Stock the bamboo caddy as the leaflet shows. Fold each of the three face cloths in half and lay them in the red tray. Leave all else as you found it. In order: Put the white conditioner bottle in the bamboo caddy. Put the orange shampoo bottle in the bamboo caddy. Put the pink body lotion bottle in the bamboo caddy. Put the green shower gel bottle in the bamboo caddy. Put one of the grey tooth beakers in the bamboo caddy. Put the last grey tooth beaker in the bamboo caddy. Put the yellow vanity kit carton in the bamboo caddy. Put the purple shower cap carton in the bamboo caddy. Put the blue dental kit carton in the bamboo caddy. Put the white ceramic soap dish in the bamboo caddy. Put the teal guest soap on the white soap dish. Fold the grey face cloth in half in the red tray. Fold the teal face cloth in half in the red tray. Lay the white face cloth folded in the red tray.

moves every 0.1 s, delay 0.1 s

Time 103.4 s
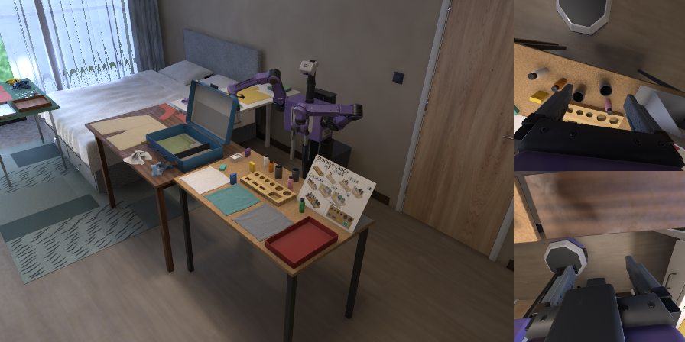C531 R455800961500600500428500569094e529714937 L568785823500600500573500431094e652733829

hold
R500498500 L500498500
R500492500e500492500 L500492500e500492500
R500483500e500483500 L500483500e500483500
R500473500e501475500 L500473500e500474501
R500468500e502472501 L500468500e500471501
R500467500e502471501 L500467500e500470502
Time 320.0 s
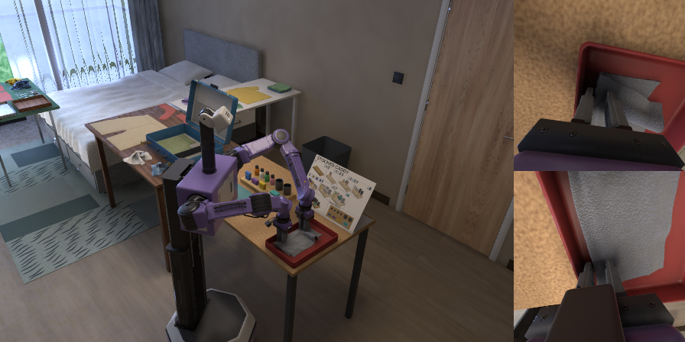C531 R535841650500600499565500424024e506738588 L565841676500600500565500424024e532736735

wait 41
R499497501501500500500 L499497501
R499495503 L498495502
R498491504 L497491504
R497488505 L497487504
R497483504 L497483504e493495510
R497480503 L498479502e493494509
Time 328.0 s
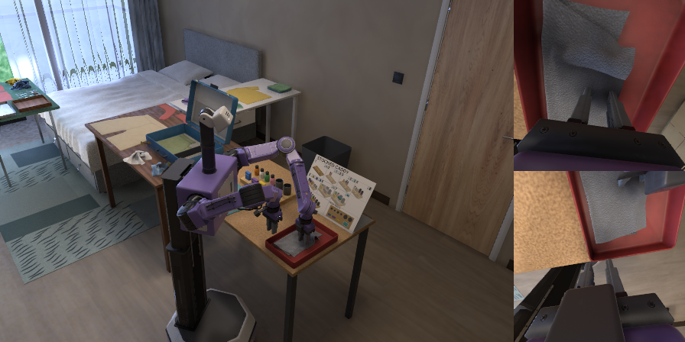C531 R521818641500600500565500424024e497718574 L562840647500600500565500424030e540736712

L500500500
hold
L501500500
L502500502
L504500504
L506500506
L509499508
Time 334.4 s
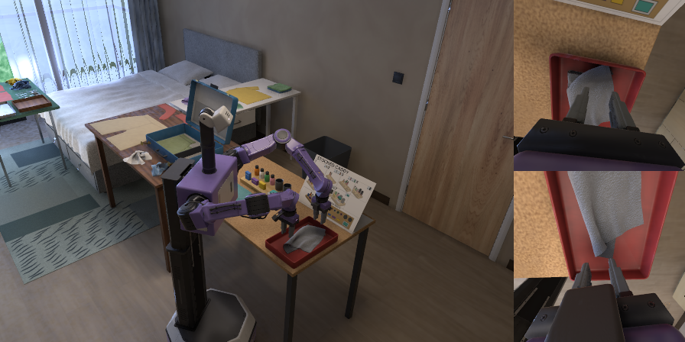C531 R542822639499600500576501436034e503731574 L584820667500600500565500424039e535732727

R543509496500491499505e508527513 L508492507
R542511497500491499500 L508493507
R540515497500491499500 L508493507
R532523498500493499500 L509493508
R524530498500495499500 L509492508
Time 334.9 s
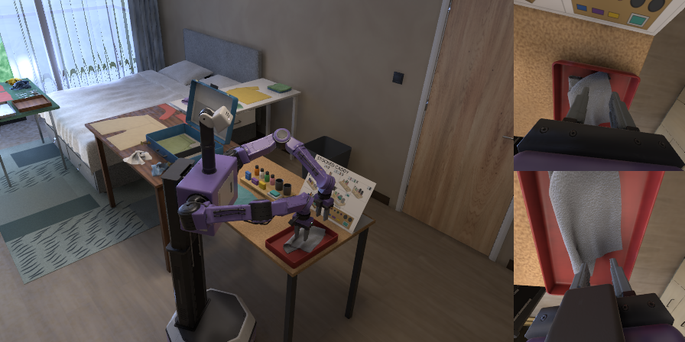C531 R559826638499600500584501446039e506742580 L587817670500600500565500424039e534732728

R514534499 L507493507
R507532500 L506493505
R502527500 L505495504
R500520500 L504496503
R499513500 L502498502
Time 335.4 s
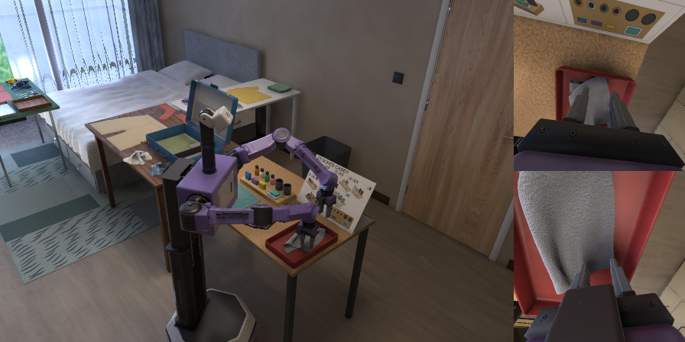C531 R566838637500600500586500450039e507752586 L590814672500600500565500424039e534731728

hold
hold
hold
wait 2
R500501500
R500502500
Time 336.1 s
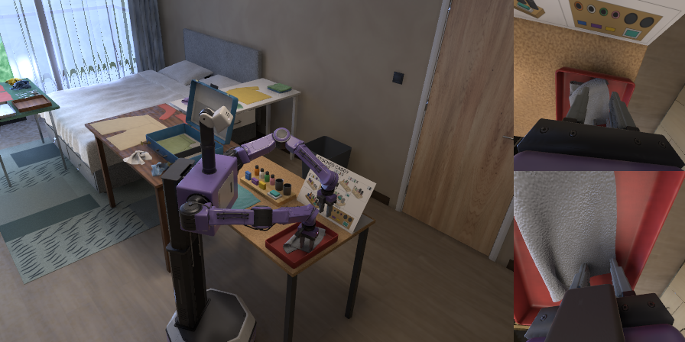C531 R566842637500600500586500450039e507754587 L591814673500600500565500424039e534731728

R500503500
R500503500
R500503500
hold
hold
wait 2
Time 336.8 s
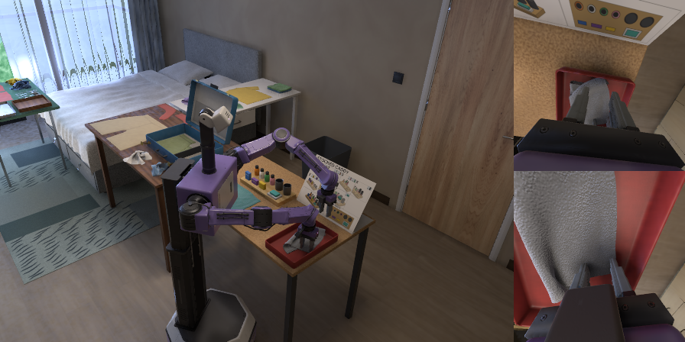C531 R566842637500600500586500450039e507755587 L591814673500600500565500424039e534731728

R500503500
hold
R500502500500500500490
R500502500500500500490
R500503500500500500490
hold
R501503499499500500491
R501502499499500500490
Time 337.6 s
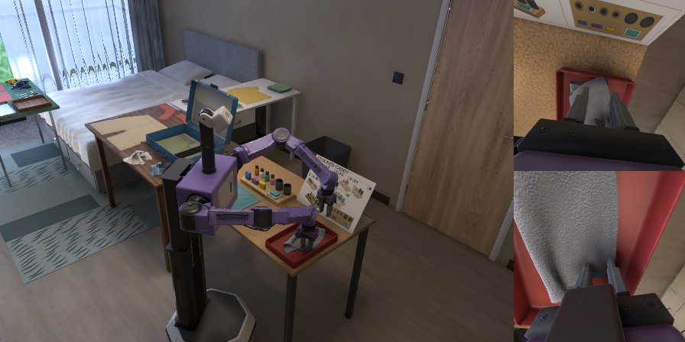C531 R565842638500600501586501450030e507755587 L591814673500600500565500424039e534731728

R501502499499500500503
R501503499
R500503500500500500490
R500503500500500500490
R500502500
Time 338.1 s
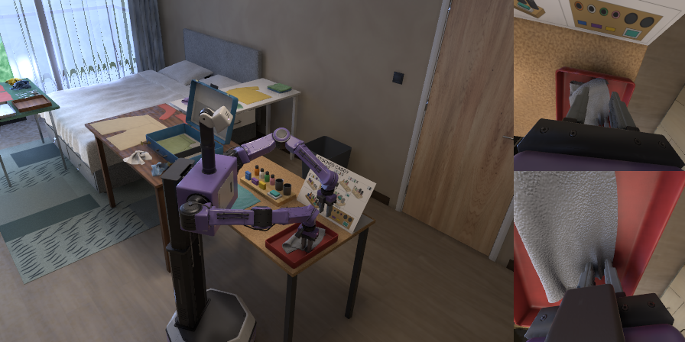C531 R566843637500600500587500450014e507755587 L591814673500600500565500424039e534731728

hold
R500502500500500500493
R500503500500500500493
hold
R500503499500500500503
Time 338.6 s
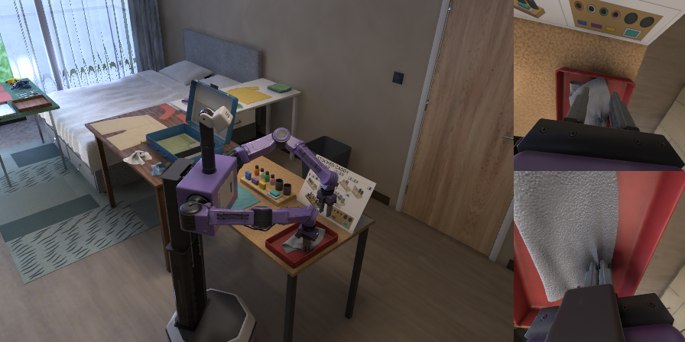C531 R565843638500600500587500450006e507755587 L591814673500600500565500424039e534731728

R500502499500500500495
hold
R500503499
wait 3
R500500499
R499498499
R498495498
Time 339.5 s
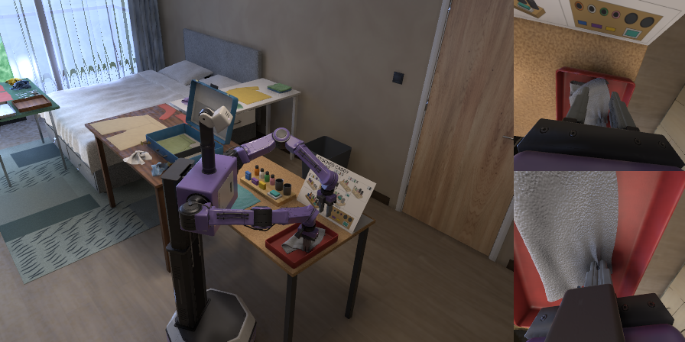C531 R565843637500600500587500450004e507755587 L591814673500600500565500424039e534731728

R497492498
R495488498
R492486498500501500500
R490486497499503500500
R488488496499504500500
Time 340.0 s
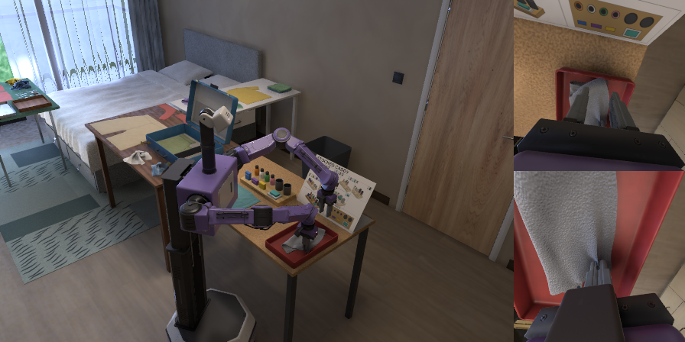C531 R564839637500600500586500450004e507751585 L591814673500600500565500424039e534731728

R486490496500505500500
R485492495500506500500
R484494495500507500500
R483495495500508500500
R483495495500508500500
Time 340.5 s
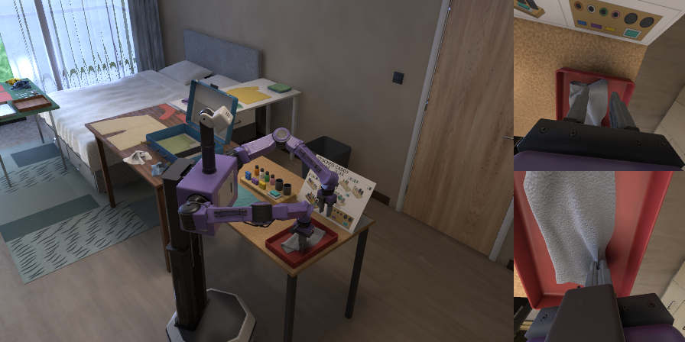C531 R559835635501600500583499444004e506744580 L591814673500600500565500424039e534731728

R483495496500508501500e497490488
R483495495500508501500e497489489
R483495495500507501500e497489490
R484495496500507500500e496487491
R487496497500506500500 L500500500
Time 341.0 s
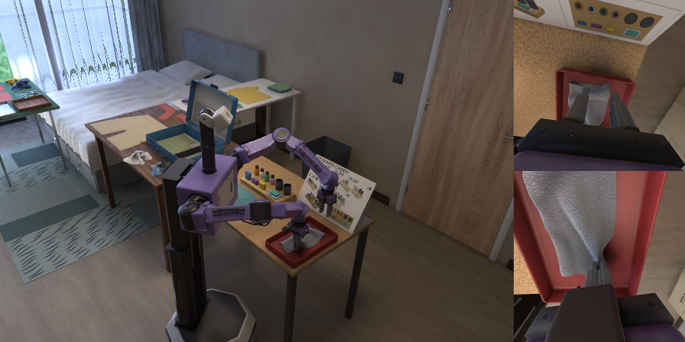C531 R552833633500600500576500435004e505739576 L591814673500600500565500424039e534731728

R489497498500505500500
R492497498500504500500
hold
hold
hold
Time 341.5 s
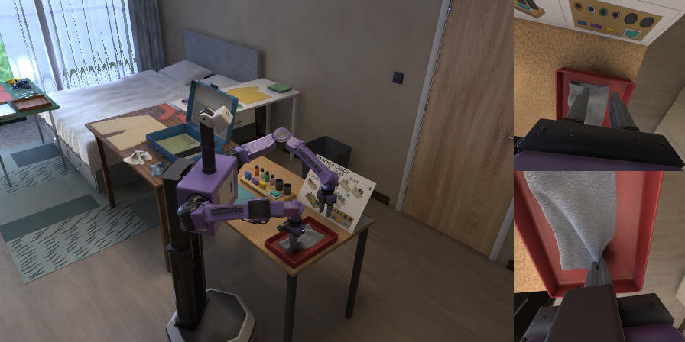C531 R547832633500600500572500431004e504736574 L591814673500600500565500424039e534731728

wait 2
R500499501500501500500
R499497502
R498494503500502500500
R496492505500503500500
R495491507500504500500
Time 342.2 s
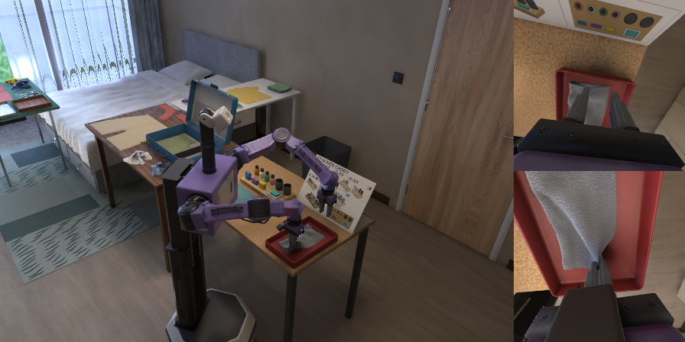C531 R547831633500600500571500429004e504735574 L591814673500600500565500424039e534731728

R493490509500505500500
R492491511500505500500
R492493513500506500500
R491496514500506501500
R491498514500507501500
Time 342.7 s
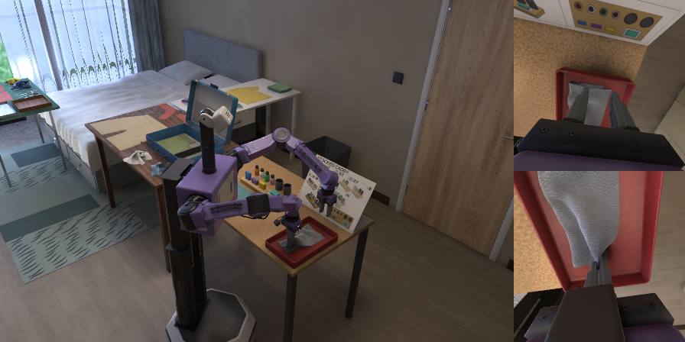C531 R544827637500600500566500425004e503731576 L591814673500600500565500424039e534731728

R492499513500506500500
R493500511500505500500
R495500509501504500500
R496500506501504500500
R497500504
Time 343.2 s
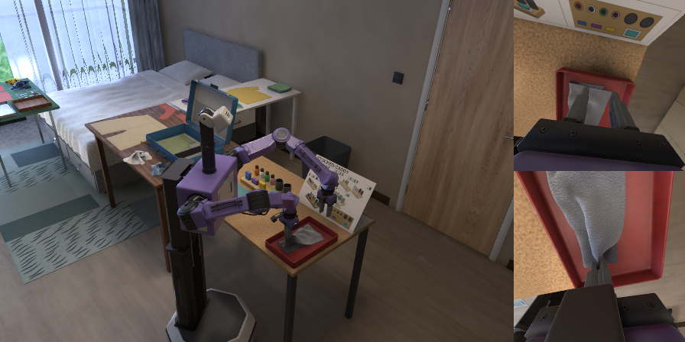C531 R541827642500600500561500420004e503730581 L591814673500600500565500424039e534731728

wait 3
R500500500
hold
hold
L498503497501501500500
L496506494501503501500
L494511489502505501500
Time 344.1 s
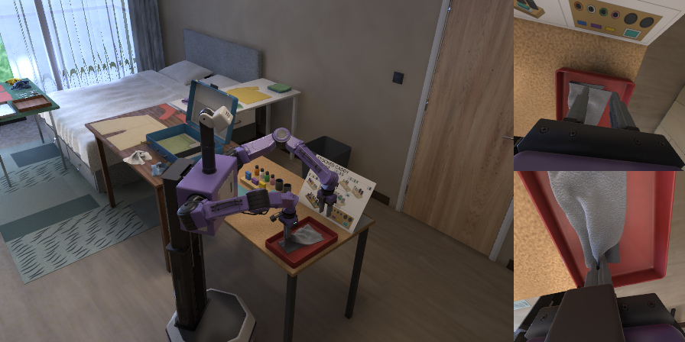C531 R541827643500600500559500419004e503730581 L591814673500600500565500424039e534731728

L492515486502506502500
L490520482503508502500
L488524479503509502500
L487527478503510502500
L487529478503509502500
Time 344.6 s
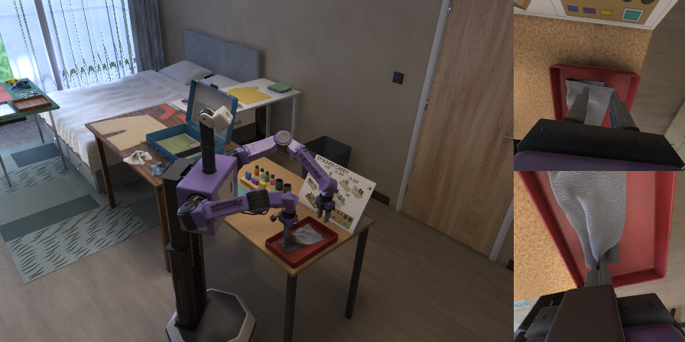C531 R541827643500600500559500420004e503730581 L588820667498600503558504419039e537733722

L489532482503508502500
L492534487502506501500
L496533493e506520489
L498531496
L499525499
